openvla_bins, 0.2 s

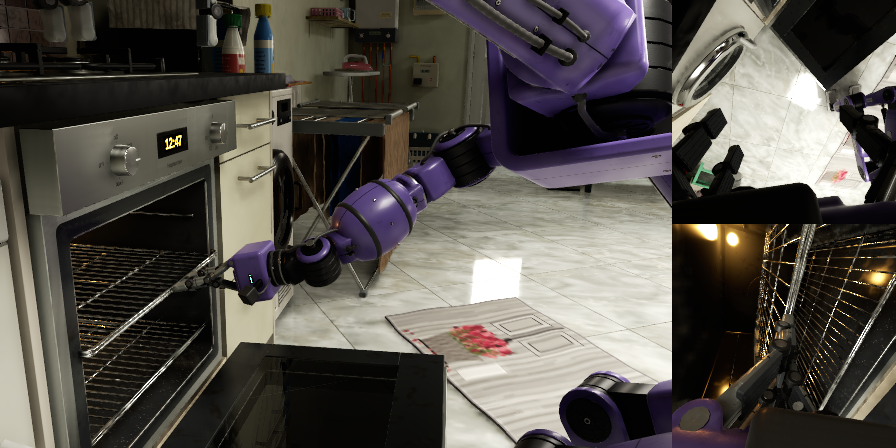R -268 106 1079, -96 17 23, 22 95 21, 0. L -180 -169 556, -1 97 26, 68 -18 71, 128. Camera 936, 1 -97 -26

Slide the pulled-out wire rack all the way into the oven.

112 127 131 128 128 128 0 128 128 128 128 128 128 255
